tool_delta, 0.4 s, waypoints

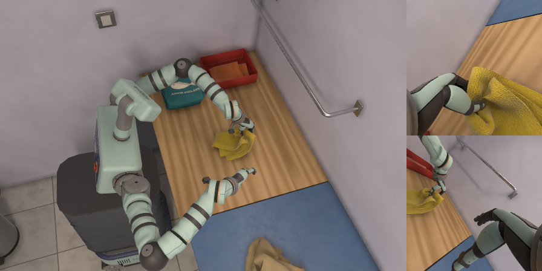R 147 1223 648, 26 94 23, 70 -34 63, 81, tips 12 -10 103, 18 89 104, 3 89 106. L 188 1378 983, -12 99 8, -99 -11 -12, 9, tips 16 -30 105, 18 -50 104, 3 -51 104. Base. Camera 2265, 0 82 57, 100 0 0

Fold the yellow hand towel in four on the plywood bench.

R500500500t500501501i500499500m500500500 L497466530495501500491t500476489i500512496m501506497 B500500500
